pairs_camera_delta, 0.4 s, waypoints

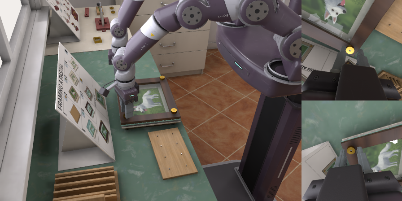R -128 -105 1266, -2 78 62, 100 -2 6, 30. L -88 41 1085, -1 78 62, 48 55 -68, 30. Base. Camera 792, 1 -79 -62

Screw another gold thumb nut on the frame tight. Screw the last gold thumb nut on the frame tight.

R: position x=+51 y=-53 z=-6 rotation rx=+0.2 ry=-16.3 rz=-13.7 grip=+30 | L: position x=+42 y=-1 z=-50 rotation rx=+0.0 ry=-16.5 rz=-14.1 grip=+33 | base forward=+0 left=+0 turn_left=+0.0
